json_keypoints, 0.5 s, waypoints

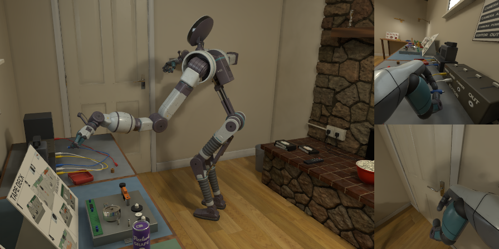R 605 -398 1114, 14 56 -82, 96 -26 -1, 14, tips 24 35 133, 26 83 135, 9 55 93. L 556 963 820, 36 60 -72, 70 -68 -21, 0, tips 25 -41 134, 27 -68 136, 9 -55 80. Base. Camera -671 2229 1446, 36 -89 -28, -93 -38 1
{"right": {"points": [588.2, -465.1, 1211.9, 588.8, -393.9, 1113.9, 621.2, -402.7, 1113.4], "thumb": [24.3, 34.6, 132.9], "index": [26.0, 82.5, 135.1], "middle": [8.9, 54.5, 93.0]}, "left": {"points": [513.1, 891.1, 906.2, 563.3, 956.2, 818.3, 549.1, 969.9, 822.6], "thumb": [24.6, -41.3, 133.8], "index": [27.3, -68.4, 135.9], "middle": [8.6, -55.3, 79.6]}, "base": [0.0, 0.0, 0.000]}

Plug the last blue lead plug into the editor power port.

{"right": {"points": [587.7, -465.8, 1211.8, 588.5, -394.5, 1113.9, 620.9, -403.3, 1113.5]}, "left": {"points": [527.4, 901.7, 902.9, 574.6, 970.8, 816.3, 559.9, 983.5, 820.7], "thumb": [24.8, -44.7, 132.5], "index": [27.5, -65.0, 134.3], "middle": [8.6, -55.2, 80.7]}, "base": [0.0, 0.3, 0.000]}
